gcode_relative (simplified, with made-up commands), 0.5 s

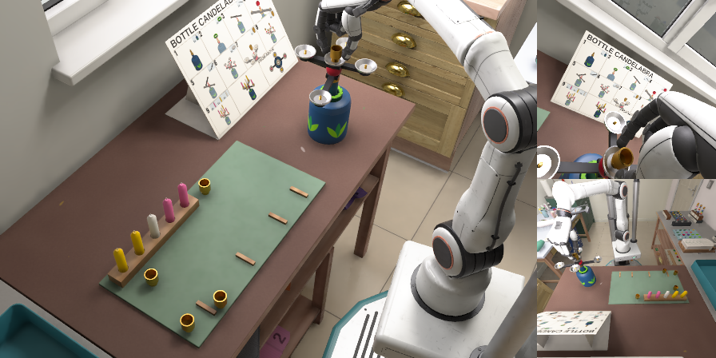R 472 -342 1059, 1 1 -100, 91 -42 0, 14, tips 13 42 176, 32 92 178, 9 63 99, -14 59 88, -30 58 79. Camera 188 834 1934, 24 -62 -75, -93 -37 1

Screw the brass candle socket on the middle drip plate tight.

G91 G1 X-0.1 Y-0.2 Z0.0 A0.0 B0.0 C0.0 S0.0
M100 (thumb) 9.4 17.1 -1.2
M100 (index) -3.7 -18.7 -3.9
